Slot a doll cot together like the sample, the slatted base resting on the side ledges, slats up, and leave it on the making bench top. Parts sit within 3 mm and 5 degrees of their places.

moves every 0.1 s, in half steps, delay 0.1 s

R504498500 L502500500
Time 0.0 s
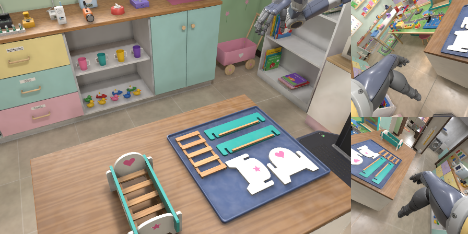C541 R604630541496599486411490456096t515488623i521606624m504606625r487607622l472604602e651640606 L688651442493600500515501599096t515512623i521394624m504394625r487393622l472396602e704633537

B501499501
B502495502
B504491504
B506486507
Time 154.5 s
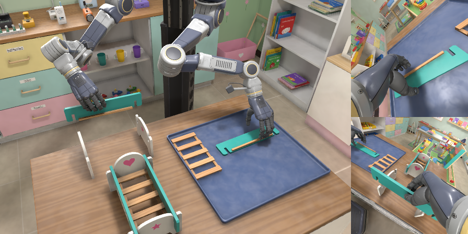C541 R432659453529594515555497416004t515536624i520557625m504554625r487550622l472552609e394650532 L579696458500600500455500589070t515496625i521411625m504411625r488410622l473410609e496630479

hold
R502498502
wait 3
R502506500498498498500
R502516498498494496500
R504526494496492494500
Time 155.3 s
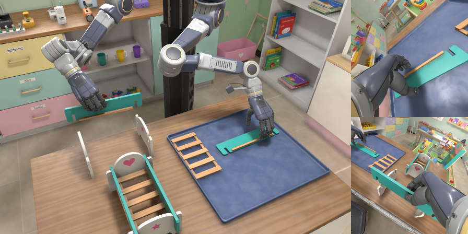C541 R433660453529594515555496417004t515536624i520557625m504554625r487550622l472552609e394651532 L579696458500600500455500589070t515496625i521411625m504411625r488410622l473410609e496630479

R505534490494492494500
R505538490496494496500
R505534492
R504522498
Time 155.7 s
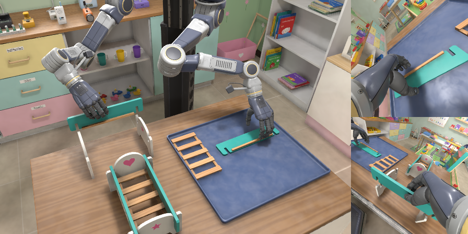C541 R434667450532594514560491420004t515536624i520557625m504554625r487550622l472552609e397653533 L579696458500600500455500589070t515496625i521411625m504411625r488410622l473410609e496630479

R502512500
R500504502
hold
R500498502
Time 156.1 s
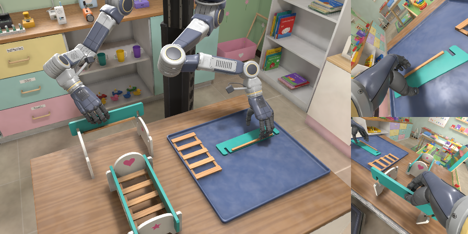C541 R434671450532594514560491420004t515536624i520557625m504554625r487550622l472552609e398655533 L579696458500600500455500589070t515496625i521411625m504411625r488410622l473410609e496630479

hold
Rt497516494i500491497
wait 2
R500498502498498498500
R500502502
R498506504
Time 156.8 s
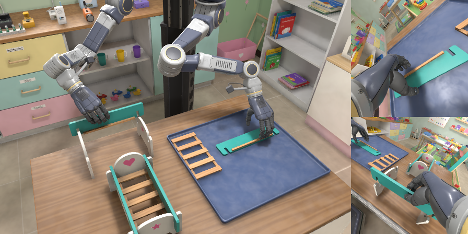C541 R434671450532594513560491421004t515536624i521557626m504554625r487550622l472552609e398655533 L579696458500600500455500589070t515496625i521411625m504411625r488410622l473410609e496630479

R498510504
R500516502
R500520502
R500524502
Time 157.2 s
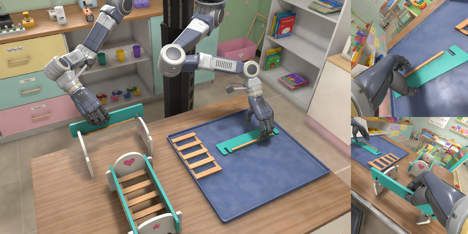C541 R434674450533594513560490421004t515536624i521557626m504554625r487550622l472552609e398656534 L579696458500600500455500589070t515496625i521411625m504411625r488410622l473410609e496630479

R500526502
R502522502
R502518502
R500518502
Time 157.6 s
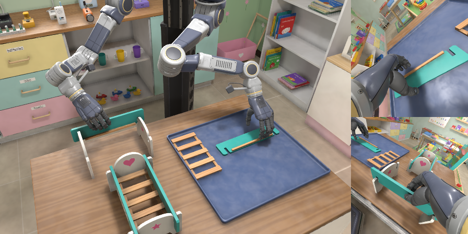C541 R434679450533594513560490421004t515536624i521557626m504554625r487550622l472552609e399658535 L579696458500600500455500589070t515496625i521411625m504411625r488410622l473410609e496630479

R500518502e498502504
R500522502e498502504
R500524502 L500498502
R500522502
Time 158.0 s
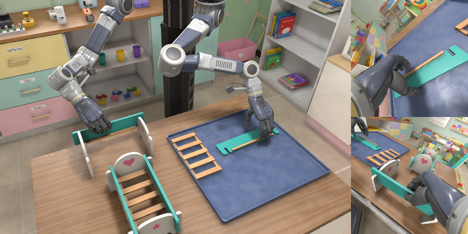C541 R434684450533594513560490421004t515536624i521557626m504554625r487550622l472552609e399659536 L579696458500600500455500589070t515496625i521411625m504411625r488410622l473410609e496630479

R500516502
R500510502
R500506502
hold
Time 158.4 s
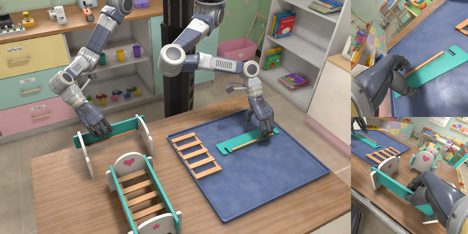C541 R434688450533594513560490421004t515536624i521557626m504553625r487550622l472552609e400660537 L579696458500600500455500589070t515496625i521411625m504411625r488410622l473410609e496630479

hold
Rt498508498i500495499m500497499r500499499 L500506500
Rt500501500i500500501m500500501r500500501 L500512500498500500500
Rt500499500i500502500m500502500r500502500l500502500 L502520500496500500500
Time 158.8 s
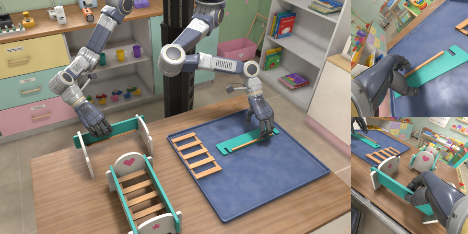C541 R434688449533594513560490421004t515536624i521557626m504553625r487550622l472552609e400660537 L579696458500600500455500589070t515496625i521411625m504411625r488410622l473410609e496630479

R500502504t500498499i500503499m500503499r500503500l500503500 L502526500494500500500
R498490502t500497499i500504499m500504499r500504499l500505500 L502528502
R494476500t500492500i500507500m500510500r500513500l499510500 L500522502
R488458497t500488500i500512500m500515500r500515500l500517500 L500514502
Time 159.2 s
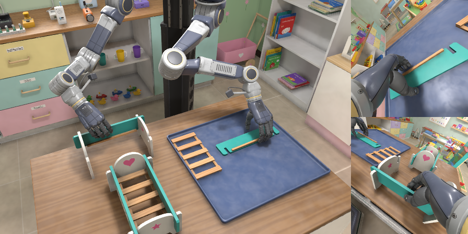C541 R434688449533594513560490421010t515534624i521560626m504557625r487553622l472555609e400660537 L579702457500600497455503589070t515496625i521411625m504411625r488410622l473410609e497634480

R484448495l500512501 L500510502
R486456497498498498500t500495500i500506500r500509500l500510500
R492470499l501505500
R496484500500500500500
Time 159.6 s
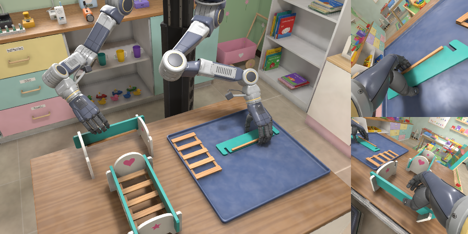C541 R431679448533594513561489421034t515523624i521571626m504571625r487568622l472570610e398656534 L579704457499600497455502589070t515496624i521411625m504411625r488410622l473410609e497636480

hold
hold
hold
L500502502498502498500t500495500i500505500m500505500r500504499l499504500
Ll499504500
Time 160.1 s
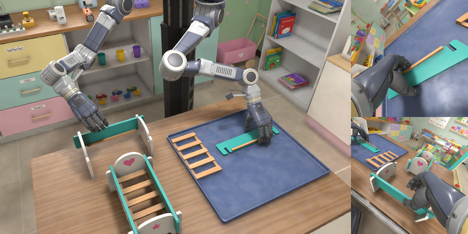C541 R430677448533594513561489421034t515522624i521572626m504571625r487571622l473574609e398655534 L579704457499600497455502589070t515496624i521411625m504411625r488410622l473410609e497636480

Lt500495500m500505500r500504500l499503500
L502504502t500495500i500502500r500503500l499499499
L502506500t500495500l499497498
Li500502500m500501500r500501500l499497498
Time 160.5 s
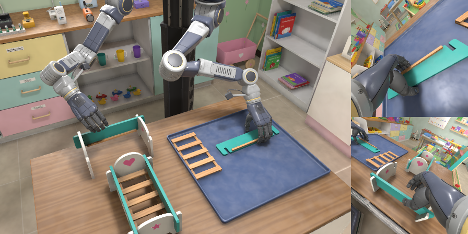C541 R430677448533593513561489421034t515522624i521572626m504571625r487571622l473574609e398655534 L579704457500600497456503590064t516495624i521416625m504416626r488416621l473417611e497636481

Lt500489500i500505500m500503499l499497498
Lt500483499i500508499m500504499l499497498
L502506500496500498500t500482499m500504499l499497498
Lt499497500i500497500m500498500l499496498
Li500496501m500497501l499496498
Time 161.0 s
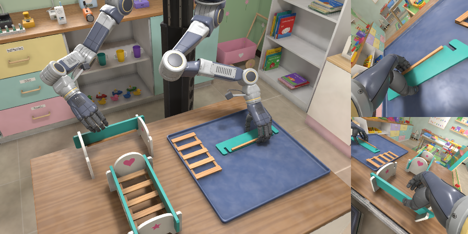C541 R430677448533593513561489421034t515522624i521572626m504571625r487571622l473574609e398655534 L579704458500600497456503590057t516492624i521420625m504419625r488416622l473418611e497636481

Lt499495500i500501500m500500501r500504500l499496498
Lt500489500i500507500m500503500r500508500l499504498
Lt500482499i500510499m500505499r500508500l499505498
Lt501480499i500509499m500505499r500503500
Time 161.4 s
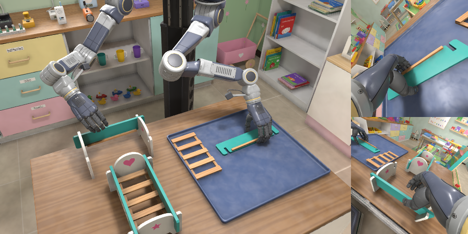C541 R430677448533593513561489421034t515522624i521572626m504571625r487571622l473574609e398655534 L579704457500600496456503589059t515492624i521418625m504418626r488418622l473417611e497636481

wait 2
Lt500480498l500501500
hold
L500504500
L502502500
L502498500e498494498
L504492500500500496500
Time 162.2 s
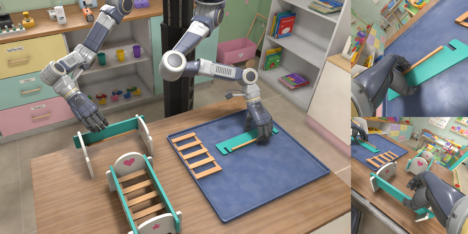C541 R430677448533593513561489421034t515522624i521572626m504571625r487571622l473574609e398655534 L579704458500600496456503590055t516491624i521421625m504420625r488421622l473423609e497636481

L506486502501502492500
L513482507503502490500
L519482513503502490500
L525488514
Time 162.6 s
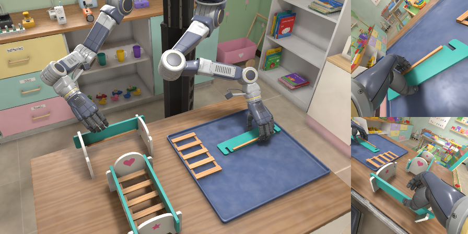C541 R430677448533594513561490421034t515522624i521572626m504571625r487571622l473574609e398655534 L581702458505600498457504590055t516490624i521420625m504420625r487420622l473423609e496636481

L527496516
L523504512
L515506509498500504500
L506506506
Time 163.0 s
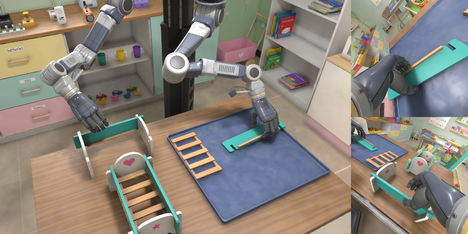C541 R430677448533594513561489421034t515522624i521572626m504571625r487571622l473574609e398655534 L586701460507600499457504590055t516490624i521420625m504420625r487420622l473423609e500638480

L502504502498500502500
hold
hold
L500502502500500502500t500491500i500505500m500502500r500501500
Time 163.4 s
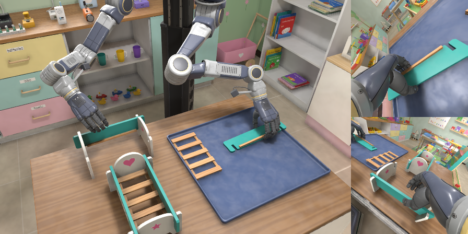C541 R430677448533594513561489421034t515522624i521572626m504571625r487571622l473574609e398655534 L587702461505600498457504590055t516490624i521420625m504420625r487420622l473423609e502639479

L500504502t501500500i500501500m500501500r500501500
L500506502498500502500t500502500i500499500m500499500r500499500l500498500
L500508504498498504500t500502500i500497500m500497500r500497500l500497500
L500508504500498504500t500503500i500496500m500495500r500495500l500495500e508494493
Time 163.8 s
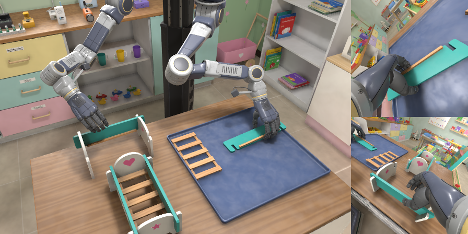C541 R430677448533594513561489421034t515522624i521572626m504571625r487571622l473574609e398655534 L587703461504600498457504590058t516492624i521419625m504419625r487420622l473423609e503639479

L500506504500498504500t500503500i500496500r500495500l500496500
Lm500497500r500497500
L500500502t500501500i500498500m500498500r500497500l500493500
Ll500493500
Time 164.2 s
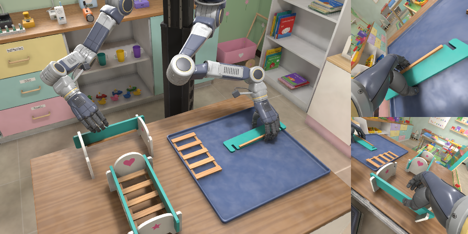C541 R430677448533594513561490421034t515522624i521572626m504571625r487571622l473574609e398655534 L587704461501600498456503590065t516495624i521415625m504414625r487414622l473418609e505639478

R500498502 Lt500499500
Lt499495500i500504500m500504500r500504500l500506500
Lt499494500i500505500m500505500l500506500
Li500505500m500505500r500504500l500505500
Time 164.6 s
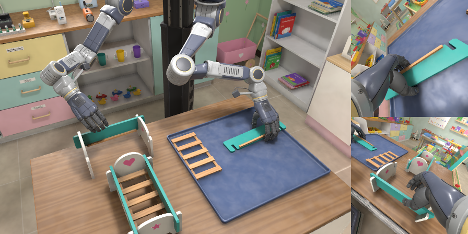C541 R430677448533594513561489421034t515522624i521572626m504571625r487571622l473574609e398655534 L587704461501600498456503590065t515495624i521414625m504414625r487413622l473413609e505639478

Lt500495500i500505500m500505500r500505500l500505500
Lt500499500i500501500m500505500r500505500l500505500
Lt500497500m499500500r500506500
Lt500492500i500502500l500499500
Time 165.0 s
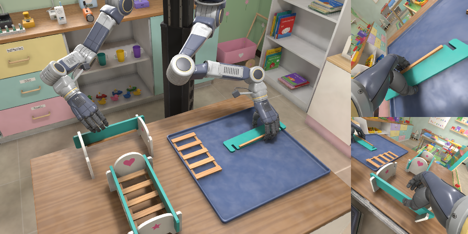C541 R430677448533594513561489421034t515522624i521572626m504571625r487571622l473574609e398655534 L587704461501600498456503590057t515492624i521419625m504420625r487419622l473420609e505639478

Lt501487500i500505500m500500499r500501499l499500500
Lt501486499m501502499r500502499l500501500
Li500506499m501504499l500501500
R506498500502502498500
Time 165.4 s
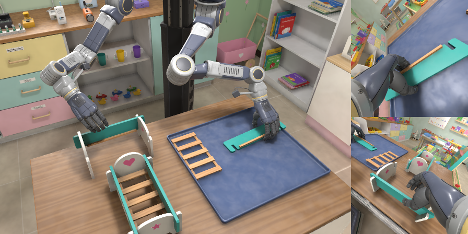C541 R430677448533594513561489421034t515522624i521572626m504571625r487571622l473574609e398655534 L587704461501600498456502590056t515490624i521419626m504419625r487420622l472420609e505639478

R512494497504506496500 Lm500503500l500501500
R520490495508512493500 Lt500487499
R526488494509514491500
R518492497506510494500 Le491532521
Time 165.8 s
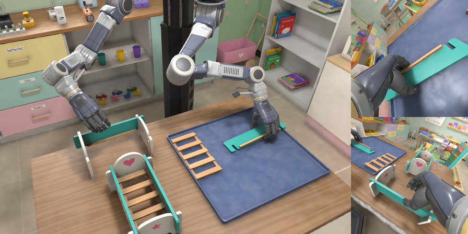C541 R434675447537592515555491417034t515522624i521572626m504571625r487571622l473574609e398655533 L587704461501600498456502590056t515491624i521420625m504420625r487420621l472421609e505639478

R506496502 Le485564543
Le486576555
Le492576561
Le499572562
